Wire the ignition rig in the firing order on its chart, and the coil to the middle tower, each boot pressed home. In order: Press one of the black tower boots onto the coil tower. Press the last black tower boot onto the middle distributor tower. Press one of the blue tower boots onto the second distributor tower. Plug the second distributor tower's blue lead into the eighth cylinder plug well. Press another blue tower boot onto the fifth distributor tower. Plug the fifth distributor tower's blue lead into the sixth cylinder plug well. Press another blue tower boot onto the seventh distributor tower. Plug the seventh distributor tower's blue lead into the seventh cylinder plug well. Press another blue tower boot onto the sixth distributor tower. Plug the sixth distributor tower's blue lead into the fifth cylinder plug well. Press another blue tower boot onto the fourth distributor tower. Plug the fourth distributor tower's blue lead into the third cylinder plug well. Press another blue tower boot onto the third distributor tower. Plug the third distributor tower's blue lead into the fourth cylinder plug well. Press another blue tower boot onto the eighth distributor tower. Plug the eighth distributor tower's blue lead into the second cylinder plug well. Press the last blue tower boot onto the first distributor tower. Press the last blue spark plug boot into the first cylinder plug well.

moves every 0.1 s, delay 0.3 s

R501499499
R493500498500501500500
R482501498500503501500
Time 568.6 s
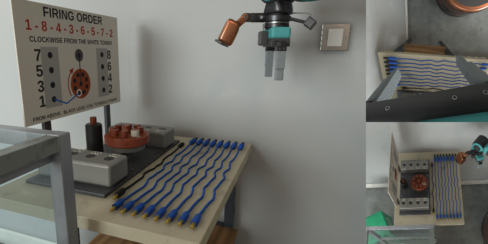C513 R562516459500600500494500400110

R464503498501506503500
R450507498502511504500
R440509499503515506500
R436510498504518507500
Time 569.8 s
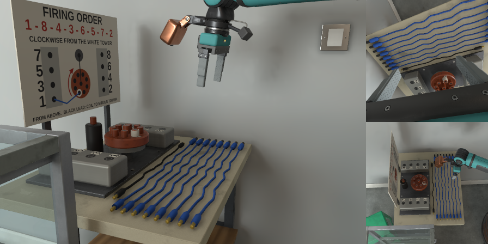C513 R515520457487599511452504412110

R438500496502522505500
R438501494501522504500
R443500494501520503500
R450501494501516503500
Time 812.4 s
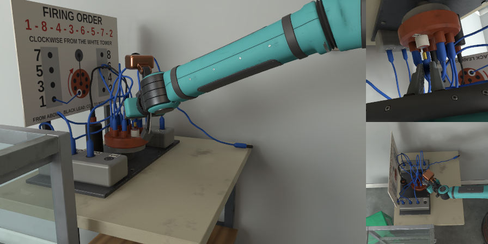C513 R463547474461542582410499457012

R500500497
hold
R501501498
R501503499
R501505499
R501505499
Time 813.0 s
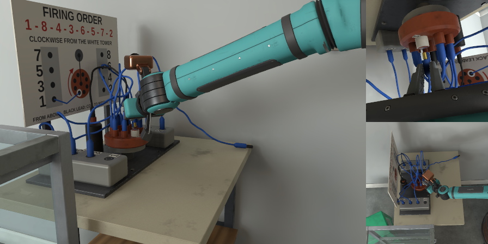C513 R463547473461543582410500457012

R500504499
R500502500
R500501499
R501501498
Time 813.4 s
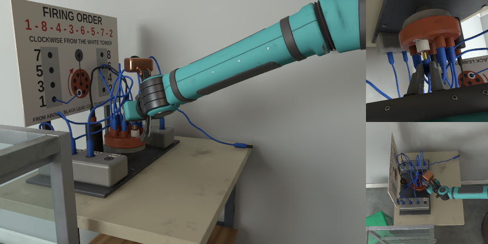C513 R463549473461543582410500457012

R502502498
R502502500
R502502500
R501504500
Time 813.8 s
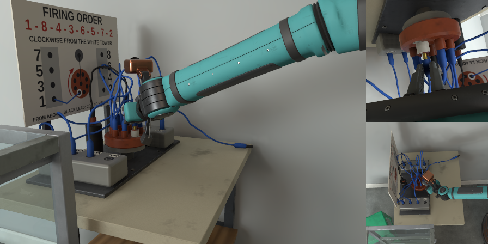C513 R463550473461542582410500457012

R501506499
R501507499
R501507499
R501508499500500499500
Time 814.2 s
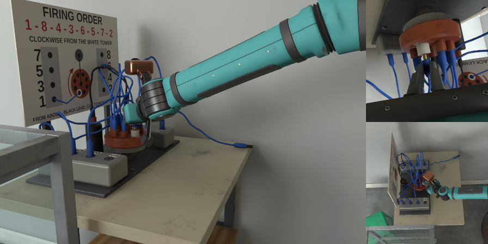C513 R463551473461542582410500457012

R501510500
R501511500
R501511500
R501512500
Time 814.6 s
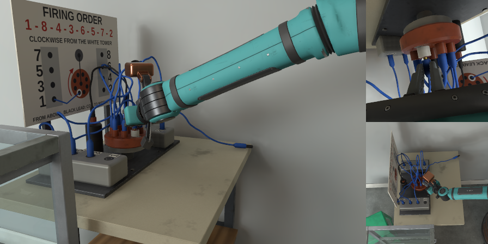C513 R463552473460541582410500457012

R501514500
R501499500499500500500
R501499500498500499500
hold
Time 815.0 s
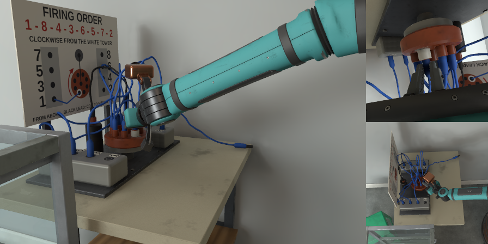C513 R463553473460540583410500457012

hold
hold
hold
R501498500499500499500
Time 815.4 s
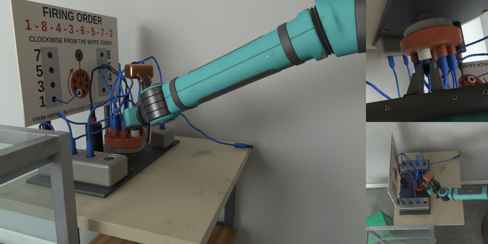C513 R463553473461541582410500457012

R501496500
hold
hold
hold
R501498499500500500500
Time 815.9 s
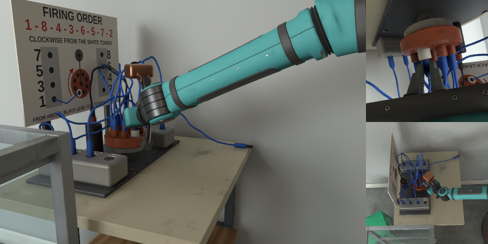C513 R463553473461542582410501457012

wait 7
R501498499500500500510
R501498499500500500506
hold
R503497496
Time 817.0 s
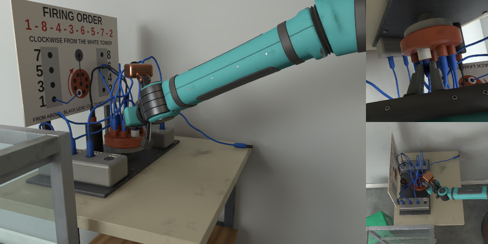C513 R463553473461543581410501456012

R506495491500500499500
R512493485498499497500
R518493481497499494500
R527497482494499491500
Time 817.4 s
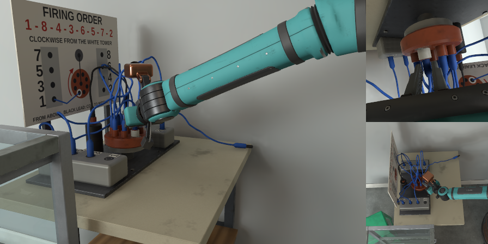C513 R463553473461543581410501456018

R535501484493501487500
R542504489491501484500
R546507494490502483510
R548508501489501482500
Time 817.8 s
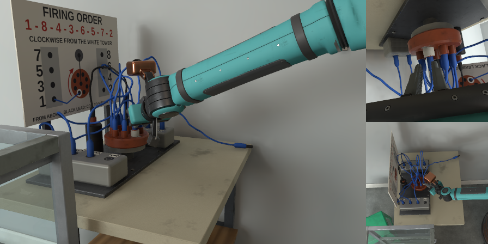C513 R468551468463548580411505456018

R548509507488501482500
R548508512488499482500
R548506516488498482500
R548505519487496482500
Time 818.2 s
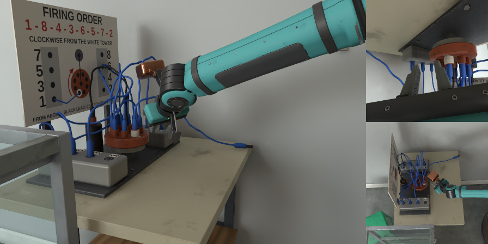C513 R483554466475563574412517456028

R547504522487495482500
R545503525486494483500
R543501527486492484500
R541498528486491485500
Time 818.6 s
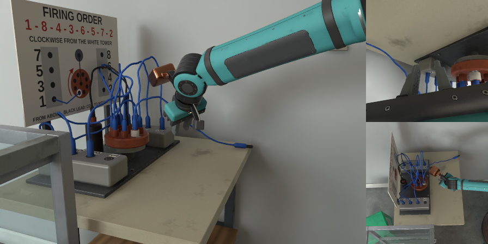C513 R499557471488577563418528450028

R538494528486490486500
R534491528485489487500
R530489529484488488500
R526488529484488489500
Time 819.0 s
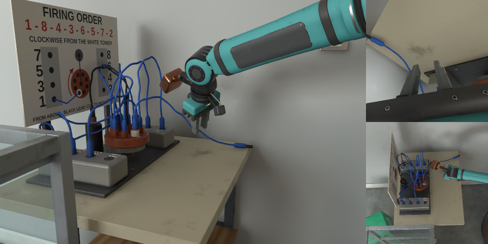C513 R514558480499587549429534438028

R523489529484488490500
R523493529484489490500
R524497529484489489500
R525503529484489488500
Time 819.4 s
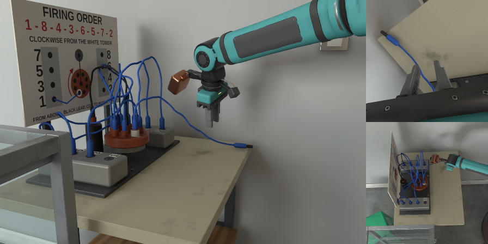C513 R525555490507595532444530423028

R526506528484490488500
R528511528484490487500
R529514528484490487500
R528519528483490488500
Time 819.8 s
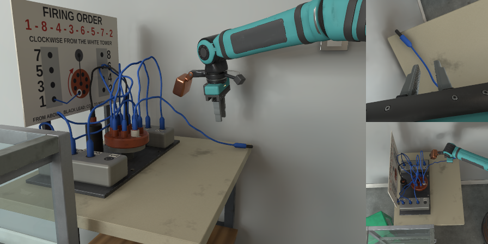C513 R533554500516598515458520411028

R527522526483490489500
R523525522485490490500
R518526516487491491500
R511524509491494492500
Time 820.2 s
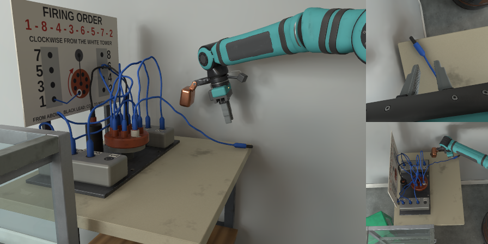C513 R542559510529596499472507404028

R507518504494496494500
R503511500
R502504499
hold
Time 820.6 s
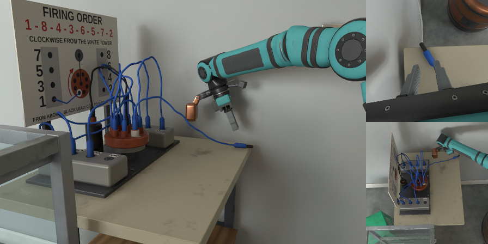C513 R549568517540591487482493402028

hold
hold
R502500499502495501508
R503502498504490502500
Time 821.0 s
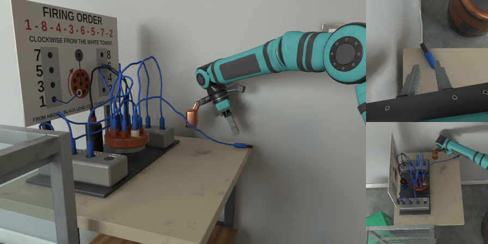C513 R549571517543589485484491402028

R505504496506485504500
R505505495508481505500
R506506494509479505500
R505506494509478505500
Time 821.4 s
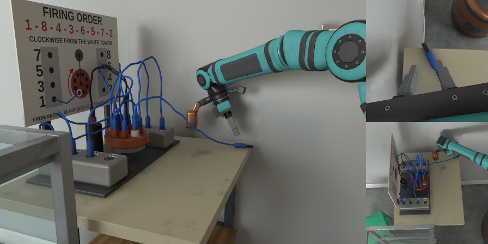C513 R550572517543590490491494401036

R505506495509478505500
R504505495509478506500
R504505495510478506500
R504505494509479506500
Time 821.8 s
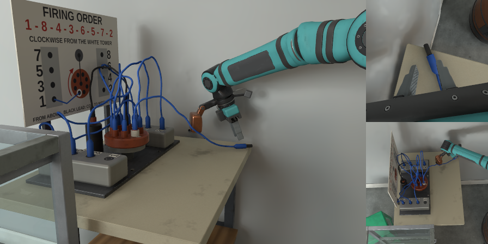C513 R552575515538592509515503401036

R502509496506485504500
R500512498
R498512500
R498511501
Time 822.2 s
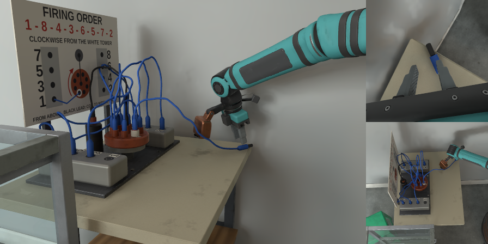C513 R553577514527592527539515409036

hold
R499508501501500501463
hold
hold
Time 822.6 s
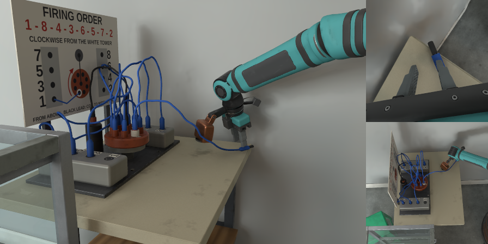C513 R552580514526592529543516411037

R502504501
hold
hold
hold
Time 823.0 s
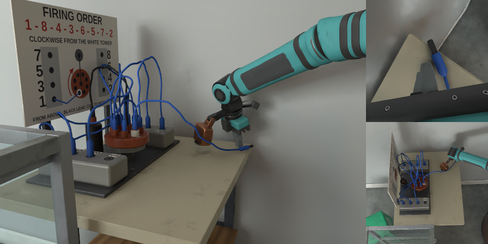C513 R552583514525592530543516411000

hold
R500498499500500500537
hold
hold
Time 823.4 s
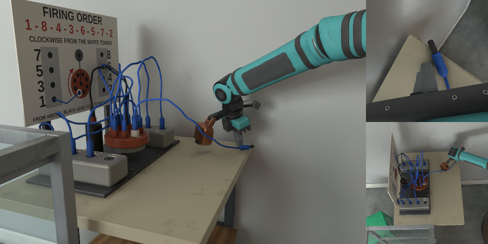C513 R552582514525592530543517411000

hold
hold
hold
R502494499
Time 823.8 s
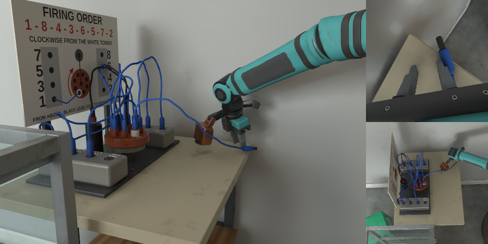C513 R552582514525592530543517411037

R504486498
R502478497
R498472495
R495474495
